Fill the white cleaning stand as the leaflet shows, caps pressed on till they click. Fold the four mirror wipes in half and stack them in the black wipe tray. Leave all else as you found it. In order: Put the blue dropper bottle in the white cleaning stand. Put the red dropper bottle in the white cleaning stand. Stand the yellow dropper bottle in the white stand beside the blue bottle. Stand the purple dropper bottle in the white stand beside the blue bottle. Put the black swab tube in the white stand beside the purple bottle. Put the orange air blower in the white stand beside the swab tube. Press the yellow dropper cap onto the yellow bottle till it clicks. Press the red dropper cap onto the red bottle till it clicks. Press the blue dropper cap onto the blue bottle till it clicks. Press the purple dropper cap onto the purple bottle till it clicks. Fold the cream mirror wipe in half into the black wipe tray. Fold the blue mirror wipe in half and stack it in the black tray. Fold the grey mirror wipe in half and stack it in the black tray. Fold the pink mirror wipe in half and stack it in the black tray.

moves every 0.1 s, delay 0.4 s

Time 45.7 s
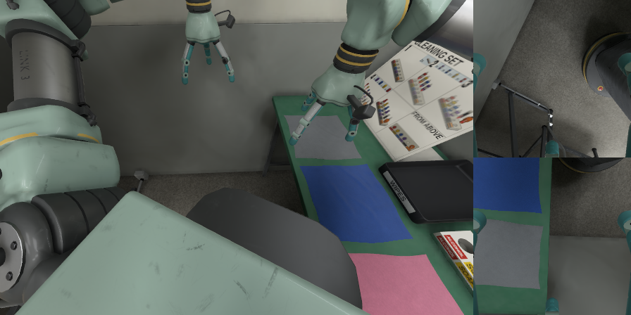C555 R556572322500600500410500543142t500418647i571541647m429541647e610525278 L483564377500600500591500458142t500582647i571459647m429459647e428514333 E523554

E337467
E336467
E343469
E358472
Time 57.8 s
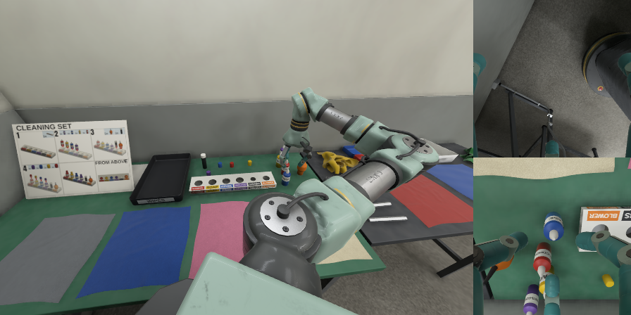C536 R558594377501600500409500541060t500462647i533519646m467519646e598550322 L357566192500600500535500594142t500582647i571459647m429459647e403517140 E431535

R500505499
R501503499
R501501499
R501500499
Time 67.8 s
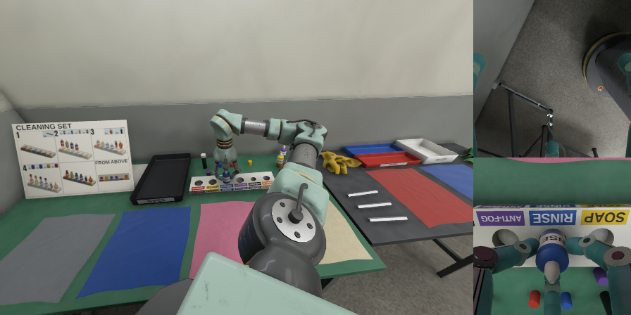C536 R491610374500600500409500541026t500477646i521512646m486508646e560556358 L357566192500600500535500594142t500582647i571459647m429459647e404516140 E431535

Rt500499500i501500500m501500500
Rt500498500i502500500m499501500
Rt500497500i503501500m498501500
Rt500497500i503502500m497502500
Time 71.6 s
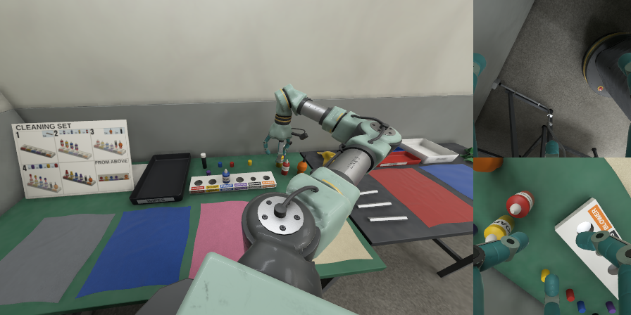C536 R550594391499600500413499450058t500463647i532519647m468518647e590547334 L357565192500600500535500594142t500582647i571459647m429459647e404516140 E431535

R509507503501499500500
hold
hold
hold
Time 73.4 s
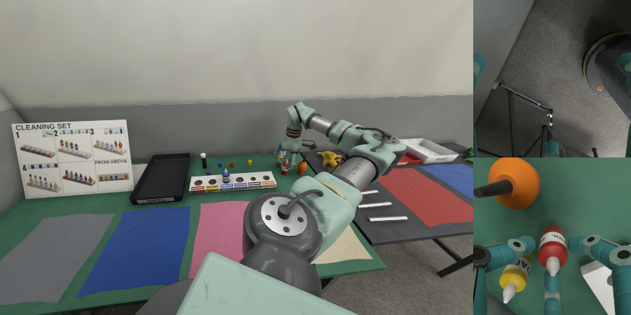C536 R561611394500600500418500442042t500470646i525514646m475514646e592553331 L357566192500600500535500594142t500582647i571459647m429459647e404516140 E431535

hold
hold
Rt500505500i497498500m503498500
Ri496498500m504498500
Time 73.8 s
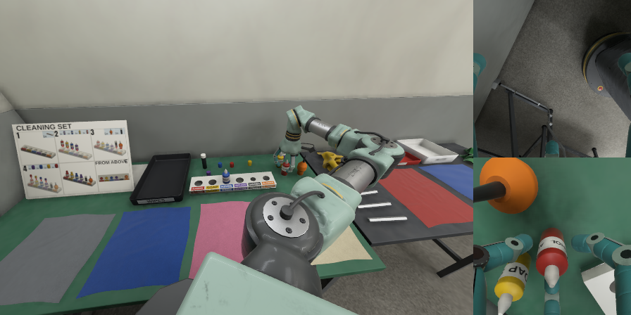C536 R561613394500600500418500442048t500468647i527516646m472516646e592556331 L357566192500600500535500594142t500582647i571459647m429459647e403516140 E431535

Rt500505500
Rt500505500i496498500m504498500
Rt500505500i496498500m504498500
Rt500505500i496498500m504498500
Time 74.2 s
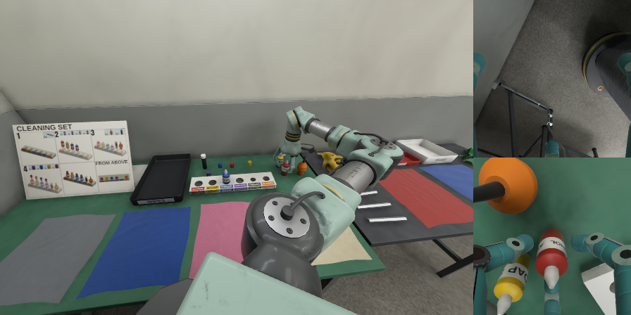C536 R561614394500600500418500442042t500471647i525515646m474515646e592556331 L357567192500600500535500594142t500582647i571459647m429459647e403517140 E431535

Rt500505500i496498500m504498500
Rt500505500i496498500m504498500
Rt500500499i499499500m499500500
Rt500504498i496497498m505497498
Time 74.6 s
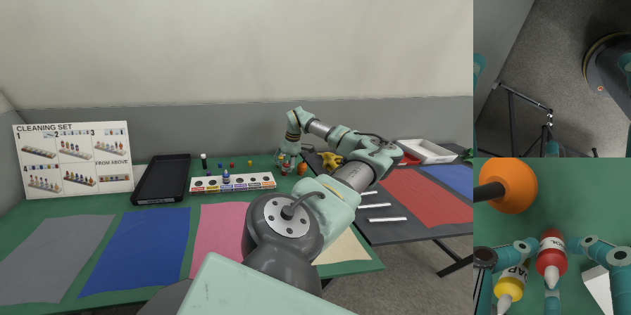C536 R561614394500600500418500442032t500477647i521512646m479512646e592556331 L357567192500600500535500594142t500582647i571459647m429459647e403517140 E431535

Rt500509496i490494495m510494495
Rt500510496i489493494m512493494
Rt500508497i491495496m509495496
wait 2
R500490499
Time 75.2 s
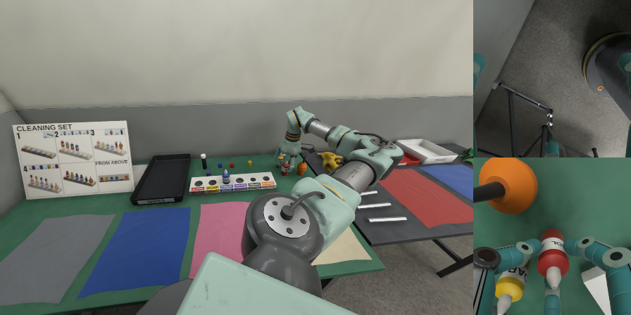C536 R561614394500600500418500442027t500480646i519511646m481511646e592556331 L357567192500600500535500594142t500582647i571459647m429459647e403517140 E431535

R500480499
R499469499
R497463498
R494463497
R489466495
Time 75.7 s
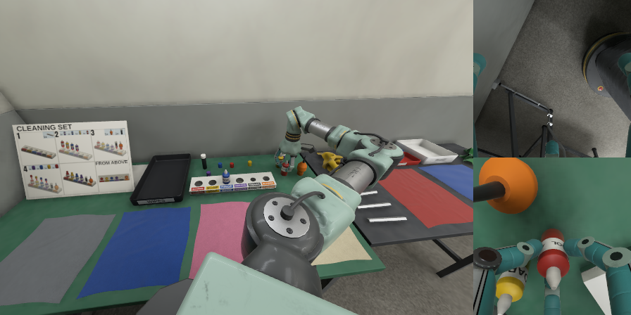C536 R561612394500600500418500442027t500480646i519511646m481511646e592555331 L357567192500600500535500594142t500582647i571459647m429459647e403517140 E431535

R481471493e495487505
R473474491e493492508
R463477488
R456479486
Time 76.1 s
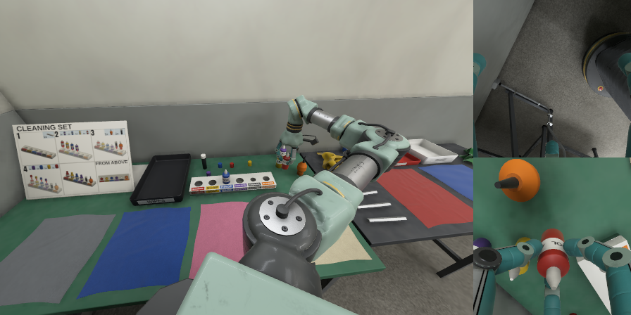C536 R559600393500600500418500442027t500480646i519511646m481511646e592547331 L357567192500600500535500594142t500582647i571459647m429459647e403517140 E431535

R449482485
R445484484
R442486483e475502527
R442488483e471503529
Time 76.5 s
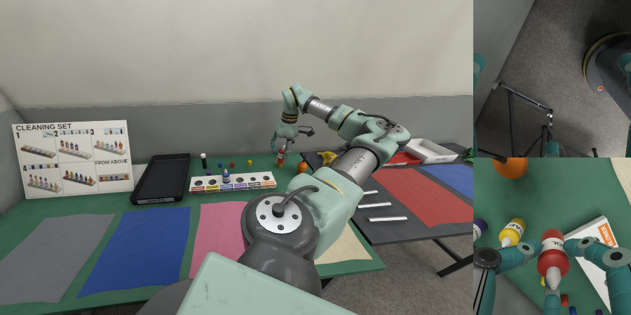C536 R549591390500600500418500442027t500480646i519511646m481511646e589544335 L357566192500600500535500594142t500582647i571459647m429459647e403517140 E431535

R443490484e468506530
R446493485
R447496485
R449497486
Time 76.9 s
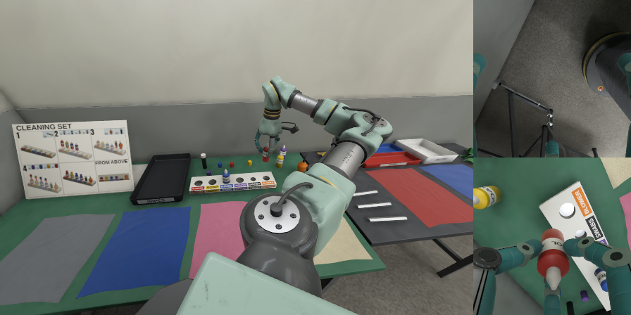C536 R529586385500600500418501442027t500480646i519511646m481511646e581544343 L357566192500600500535500594142t500582647i571459647m429459647e404517140 E431535

R449498485
R448499486
R448500486
R448500486
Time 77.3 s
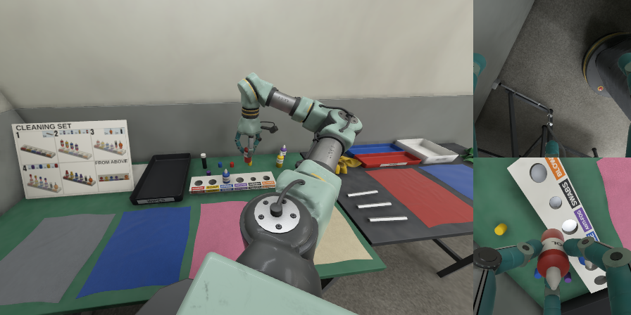C536 R510584380500600500418501442027t500480646i519511646m481511646e569545353 L357566192500600500535500594142t500582647i571459647m429459647e404516140 E431535

R450499487
R452499488
R456501489
R459506490
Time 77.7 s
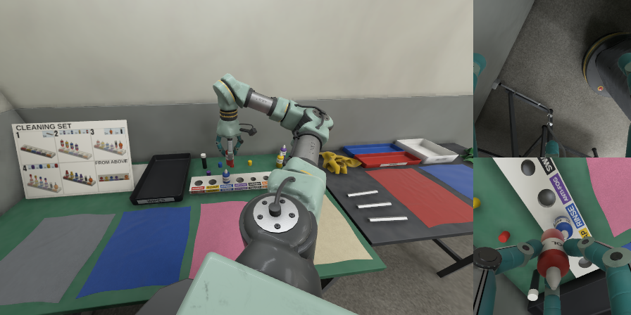C536 R491584375500600500418501442027t500480646i519511646m481511646e554548361 L357566192500600500535500594142t500582647i571459647m429459647e404516140 E431535

R462518492
R466530494t500508497i491494496m510494496
R476537495
R486535496t500509496i490493495m511494495
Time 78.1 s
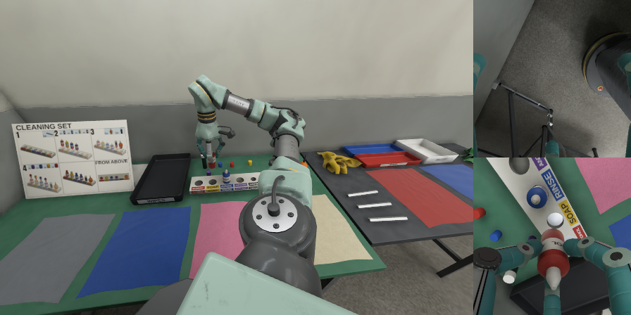C536 R474585371500600500418500442027t500480646i519511646m481511646e538551366 L357566192500600500535500594142t500582647i571459647m429459647e404516140 E431535

R495527498t500510495i488493494m512493494e499504501
R499519498t500511495i487492494e500503499
R500510499m512492494e500502500
Rt500510496e499503500
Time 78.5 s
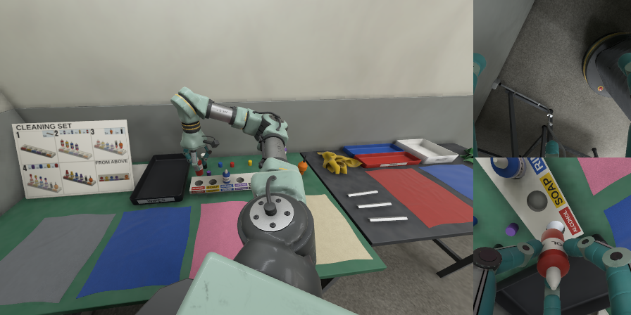C536 R463596369501600500418501442027t500480646i519511646m481511646e531556368 L357566192500600500535500594142t500582647i571459647m429459647e404516140 E431535

hold
hold
hold
R501499499
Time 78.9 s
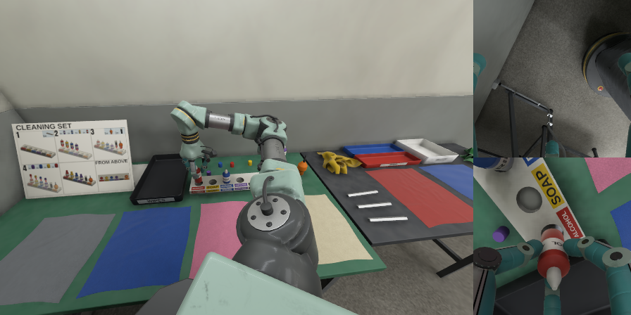C536 R462603369500600500418500442027t500480646i519511646m481511646e531557367 L357566192500600500535500594142t500582647i571459647m429459647e404516140 E431535

R501501499
R501503500
R501505500
R501507500
R501508499
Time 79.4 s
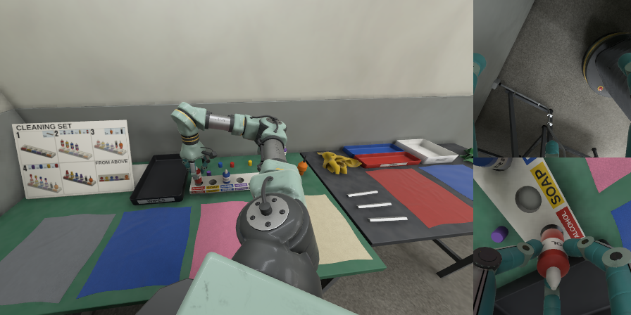C536 R462603369500600500418500442027t500480646i519511646m481511646e531557367 L357566192500600500535500594142t500582647i571459647m429459647e404517140 E431535

R501508499
R501508499
R501507499
R501506499
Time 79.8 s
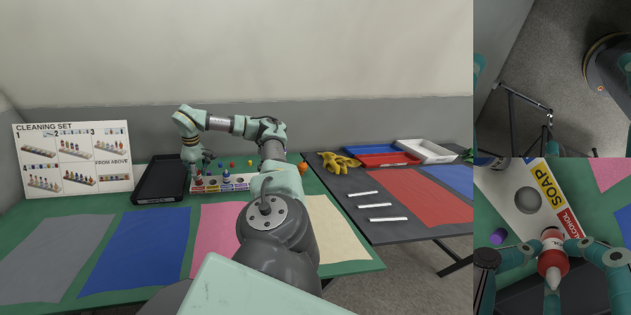C536 R462606370500600500418500442027t500480646i519511646m481511646e532557367 L357566192500600500535500594142t500582647i571459647m429459647e404517140 E431535

R501504498
R501502499
hold
hold
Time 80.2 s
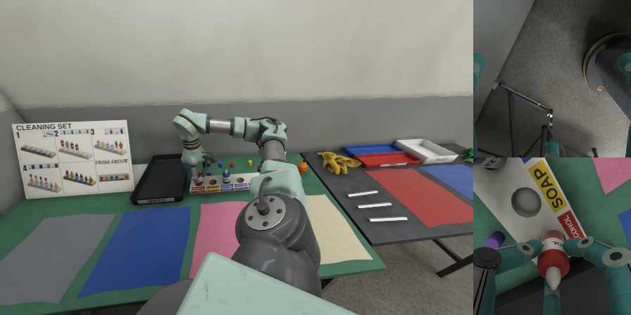C536 R462609370500600500418500442027t500480646i519511646m481511646e532558367 L357566192500600500535500594142t500582647i571459647m429459647e404517140 E431535

R500499499
hold
hold
Rt500505498i494496497m506496497
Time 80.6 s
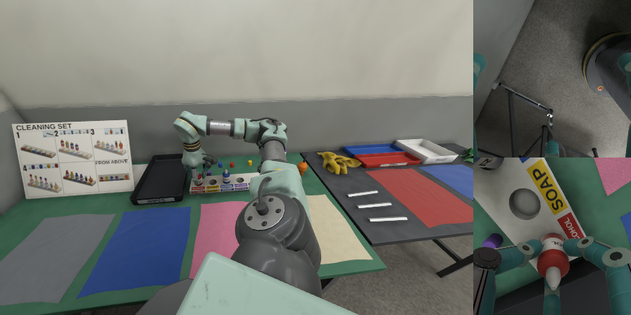C536 R462610369500600500418500442027t500480646i519511646m481511646e532558367 L357566192500600500535500594142t500582647i571459647m429459647e404517140 E431535

R501499499t500501500i499500500m501500500
Rt500499500i501501500m499501500
Rt500497500i502501500m498501500
Rt500496500i503502500m497502500
Rt500491500i507504500m493504500
Rt500490500i508504500m492504500
Rm494503500
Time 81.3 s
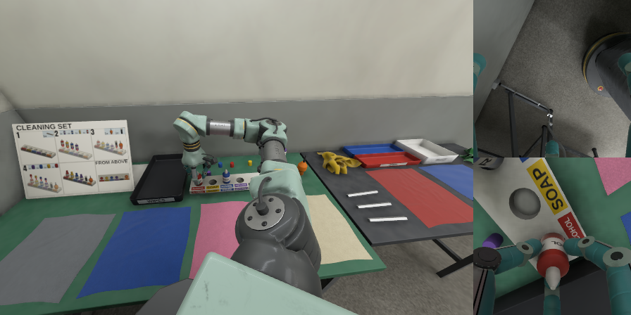C536 R462610370500600500418500442030t500478647i520512646m480512646e532558367 L357566192500600500535500594142t500582647i571459647m429459647e404517140 E431535

hold
hold
hold
hold
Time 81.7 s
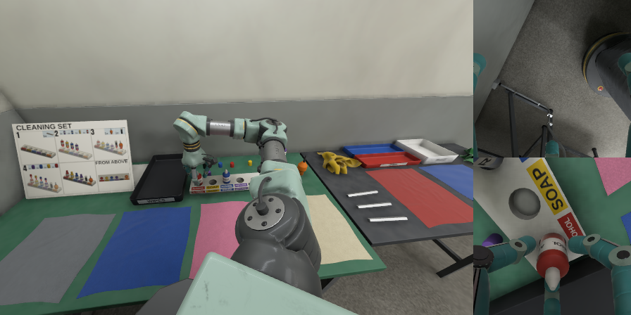C536 R462610369500600500418500442047t500468647i527515646m473515646e532558367 L357566192500600500535500594142t500582647i571459647m429459647e404517140 E431535

R501489499t500498500i502502500m498501500
R501479499
R500467499
R501462499
R503466499
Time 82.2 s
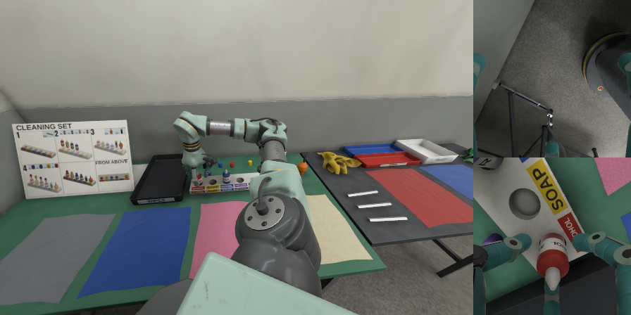C536 R462610369500600500418500442052t500466647i529517646m471517646e532558367 L357566192500600500535500594142t500582647i571459647m429459647e404517140 E431535

R508474501
R520483505
R534488510
R548492515
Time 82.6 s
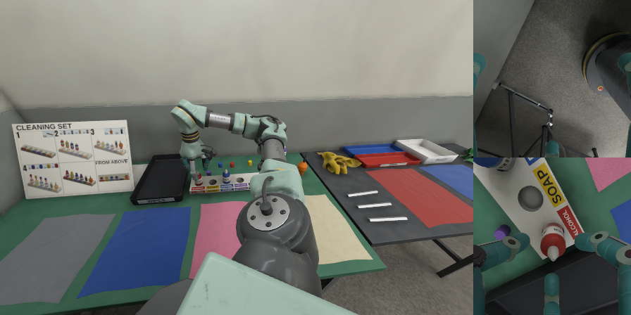C536 R462598370500600500418500442055t500465647i531518646m469517646e531556368 L357566192500600500535500594142t500582647i571459647m429459647e404517140 E431535

R556494518
R560495520
R560496520e549484480
R557497519e542488480
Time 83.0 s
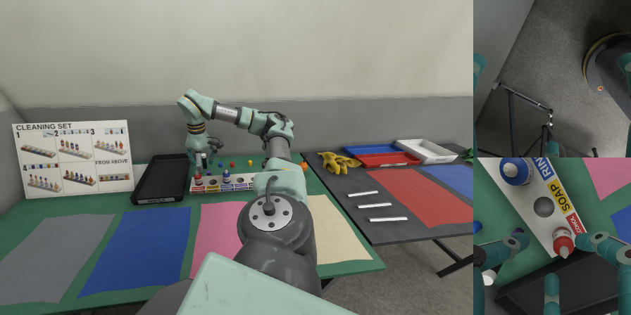C536 R472594373500600500418500442055t500465647i531518646m469517646e541552366 L357566192500600500535500594142t500582647i571459647m429459647e404517140 E431535

R552498519
R550499519
R549499519
R549499519
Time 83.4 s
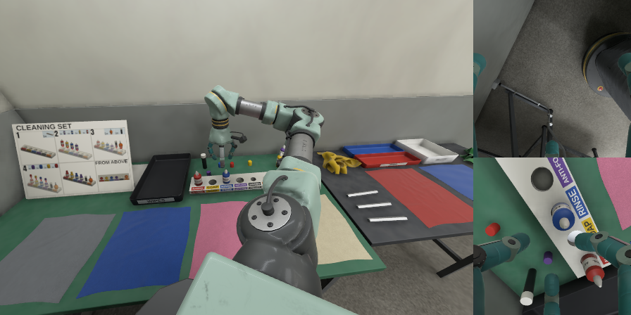C536 R493592380500600500418500442055t500465647i531518646m469517646e559546359 L357566192500600500535500594142t500582647i571459647m429459647e404517140 E431535

R549500520
R549500521
R549500521
R549501521e514497488
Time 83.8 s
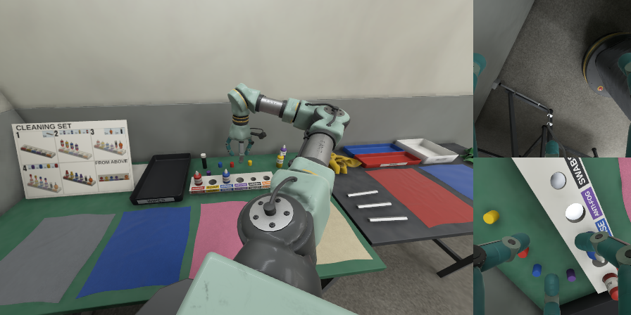C536 R510593388500600500419500442055t500465647i531518646m469517646e570542352 L357566192500600500535500594142t500582647i571459647m429459647e404516140 E431535

R548501521
R547502520
R546502519
R545503518
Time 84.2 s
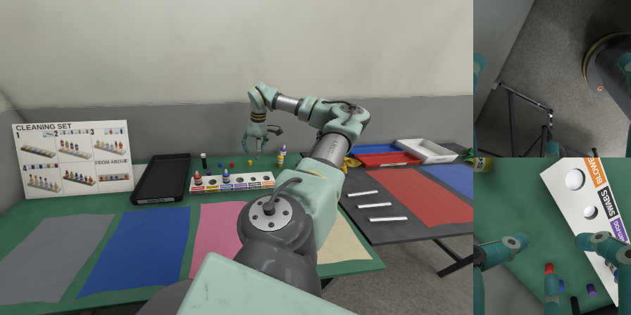C536 R527593396500600500419500442055t500465647i531518646m469517646e577539346 L357566192500600500535500594142t500582647i571459647m429459647e404517140 E431535

R543504517
R538507515
R531510512
R523512508
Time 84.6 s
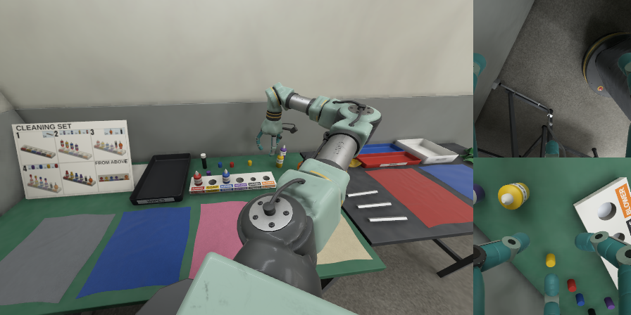C536 R543595403500600500419500442055t500465647i531518646m469517646e580538343 L357566192500600500535500594142t500582647i571459647m429459647e404517140 E431535

R516510505
R508506502
R504502500
hold
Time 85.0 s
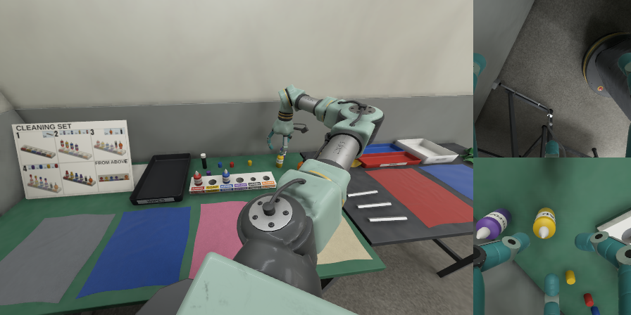C536 R555598408500600500418500442055t500465647i531518646m469517646e581539343 L357566192500600500535500594142t500582647i571459647m429459647e404517140 E431535

hold
hold
R501501499t500501500i499499500m501500500
R500505498t500505499i495497499m505497499
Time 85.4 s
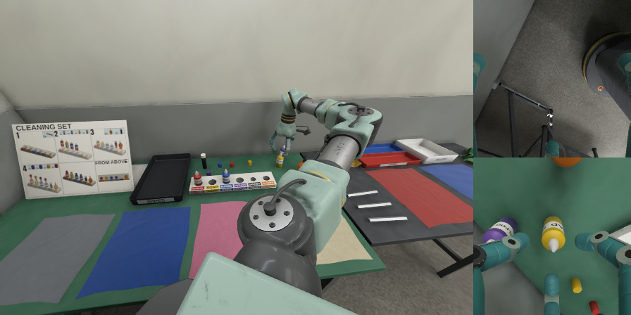C536 R557600409500600500418500442055t500465647i531518646m469517646e581540343 L357566192500600500535500594142t500582647i571459647m429459647e404517140 E431535

R500510498t500503500i498498500m503499500e500508502
R500513498t500503499i497498499m504498499e501512501
R501516499t500507498i492495498m508496498
R501518498t500501500i499499500m501499500
R501518498t500498501i502501501m498501501
R501515498
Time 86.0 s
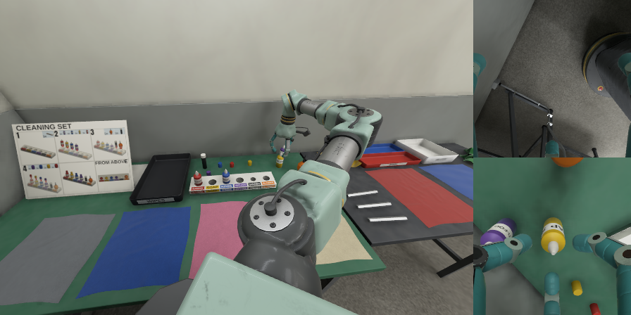C536 R557603409500600500418500442048t500468646i528516646m472516646e581542343 L357566192500600500535500594142t500582647i571459647m429459647e404517140 E431535

R500511498
R500507498
R500504499
R501501499
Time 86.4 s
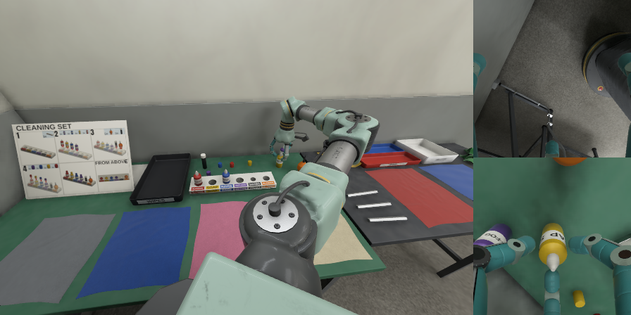C536 R557610409500600500418500442045t500469646i526515646m474515646e582546343 L357566192500600500535500594142t500582647i571459647m429459647e404517140 E431535

hold
hold
Rt500504500i497499500m503498500
Rt500505500i497498500m504498500
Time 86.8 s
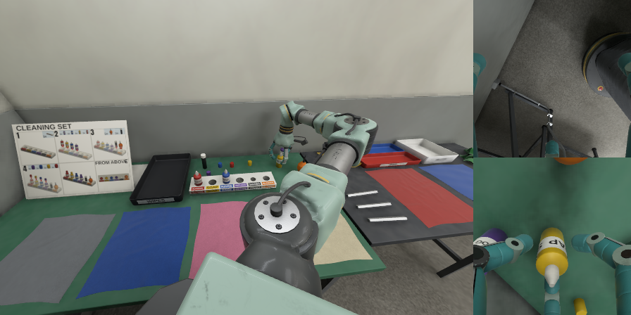C536 R557613409500600500419500442047t500468646i528516646m473516646e582547343 L357566192500600500535500594142t500582647i571459647m429459647e404517140 E431535

Rt500505500i497498500
Rt500505500i497498500m504498500
Rt500505500i497498500m504498500
Rt500505500i497498500
Rt500505500i497498500m504498500
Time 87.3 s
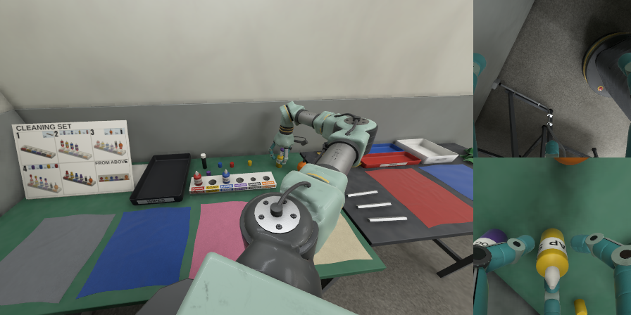C536 R557613409500600500418500442041t500472646i525515646m475514646e582547343 L357566192500600500535500594142t500582647i571459647m429459647e404517140 E431535

Rt500505500i497498500m503498500
Rt500499500i496498500m499500500
Rm499500500
Rt500504499m503498499
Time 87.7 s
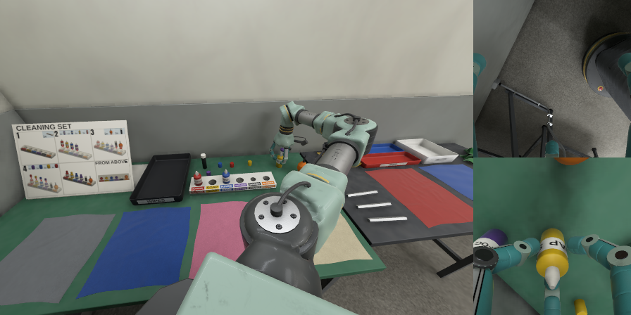C536 R557613409500600500418500442032t500478647i522513646m479512646e582547343 L357566192500600500535500594142t500582647i571459647m429459647e404517140 E431535

Rt500509497i494497497m509495497
Rt500510497i491495496m511494496
hold
Ri491495496
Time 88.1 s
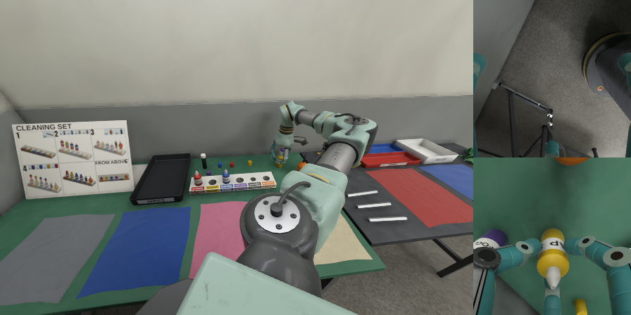C536 R557613409500600500418500442030t500478647i520511646m479512647e582547343 L357566192500600500535500594142t500582647i571459647m429459647e404517140 E431535

hold
hold
R500490499
R500481498
R499470497
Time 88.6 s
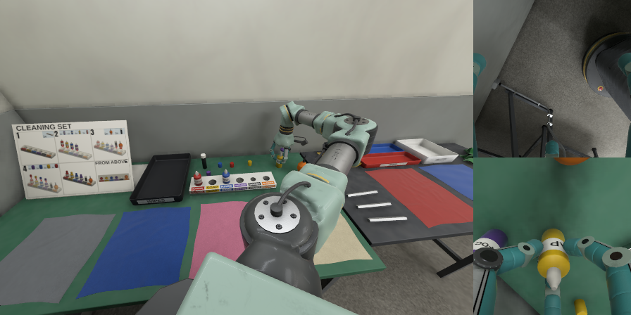C536 R557613409500600500418500442027t500480647i519511646m481512647e582547343 L357566192500600500535500594142t500582647i571459647m429459647e404517140 E431535

R497464496
R493464495
R488468494
R480473491e497491501
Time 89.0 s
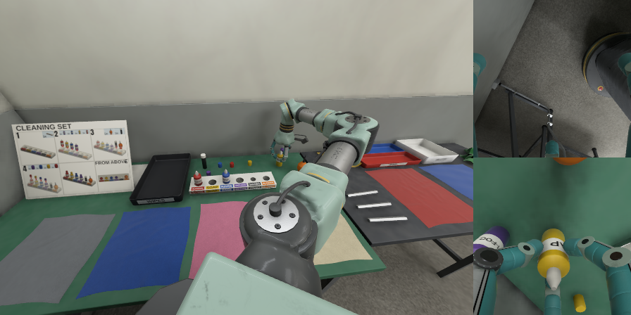C536 R557608408500600500418500442027t500480647i519511646m481512647e582544342 L357566192500600500535500594142t500582647i571459647m429459647e404517140 E431535

R472476488e496493502
R463478485e495495503
R456479482e491497508
R450481480e488498511
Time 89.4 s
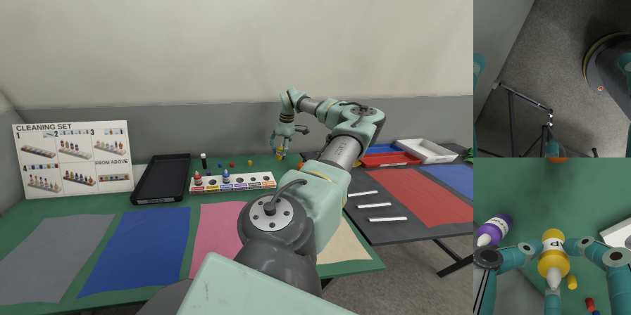C536 R553597407500600500418500442027t500480647i519511646m481512647e581538342 L357566192500600500535500594142t500582647i571459647m429459647e404517140 E431535

R446484479
R445486478
R445489477
R447491477
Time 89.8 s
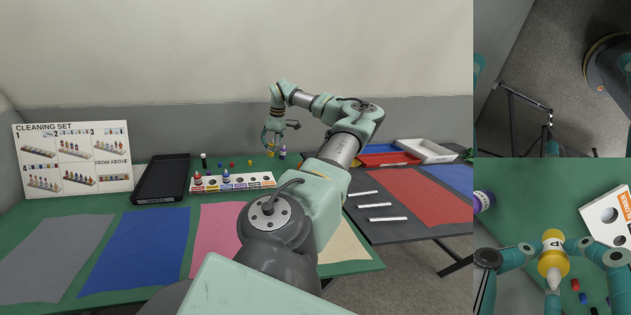C536 R538590401500600500418500442027t500480647i519511646m481512647e579537344 L357566192500600500535500594142t500582647i571459647m429459647e404516140 E431535

R449494478
R450496478
R450498477
R449499476
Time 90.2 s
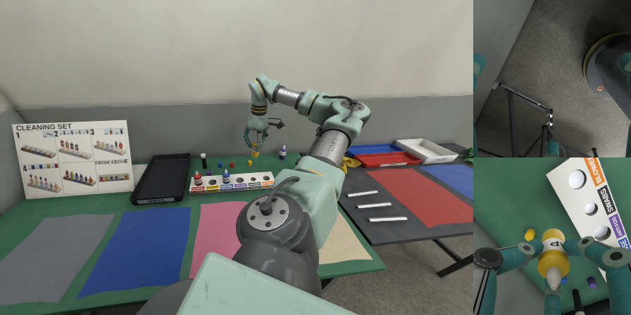C536 R519586394500600500418501442027t500480647i519511646m481512647e573537349 L357566192500600500535500594142t500582647i571459647m429459647e404517140 E431535

R448499475i491496496m511494495
R449498475
R453498475
R460498476
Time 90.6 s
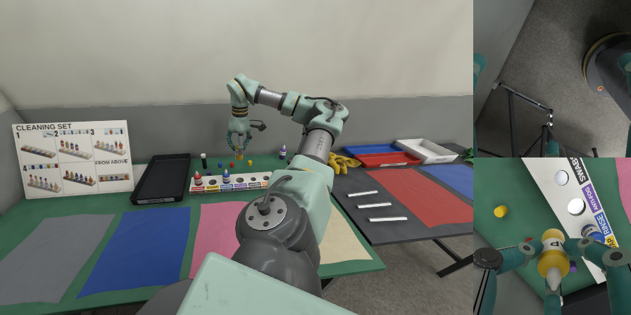C536 R501585386500600500418501442027t500480647i519511646m481512647e563540356 L357566192500600500535500594142t500582647i571459647m429459647e404517140 E431535

R468501478
R477515481
R485530483
R493538488
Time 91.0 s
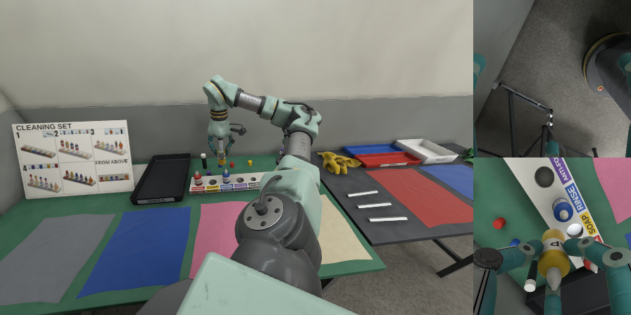C536 R484585377500600500418501442027t500481647i519511646m481512646e550547363 L357566192500600500535500594142t500582647i571459647m429459647e404517140 E431535

R498535493t500509496i489495495m512493494
R501527498t500510496i488495495m513492494
R501519499t500511495i487494494m514491493
R501510499
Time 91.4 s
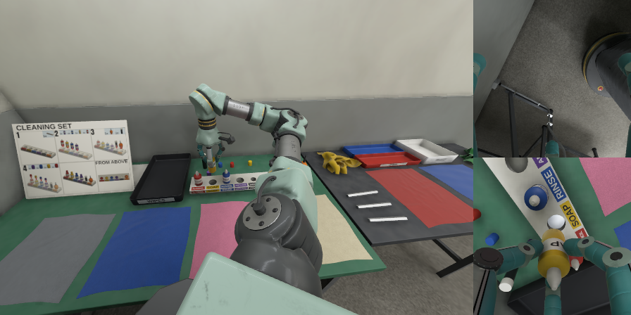C536 R477594372501600500419501442027t500481647i519511646m481512646e545550364 L357566192500600500535500594142t500582647i571459647m429459647e404517140 E431535

Rt501509496i489495495m512493494
hold
R501499499
Rt501507497i491496496m511494495
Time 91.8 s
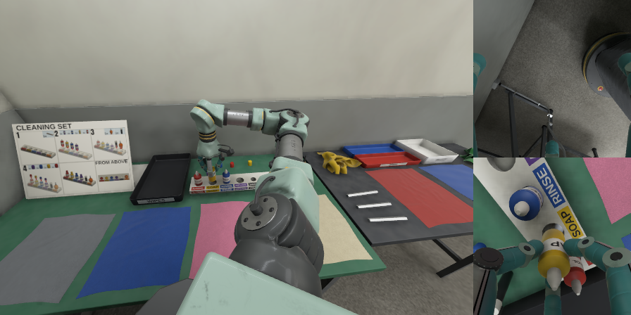C536 R477603371500600500418500442026t500481646i519512646m481512646e547549364 L357566192500600500535500594142t500582647i571459647m429459647e404517140 E431535

hold
R501500499
R501501499t501507497
R501503499
R501505500
R501507499
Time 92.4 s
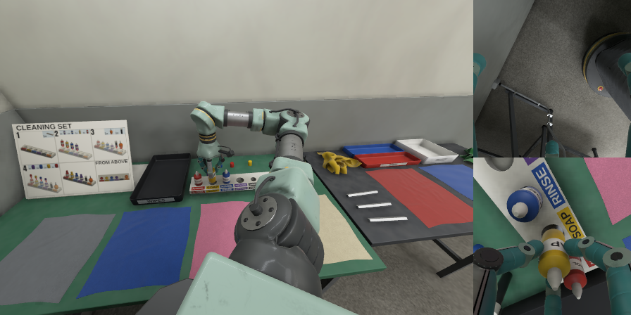C536 R477603371500600500418500442027t500481646i519512646m481513646e547549364 L357566192500600500535500594142t500582647i571459647m429459647e404517140 E431535

R501507499
R501508499
R501508499
R501507499
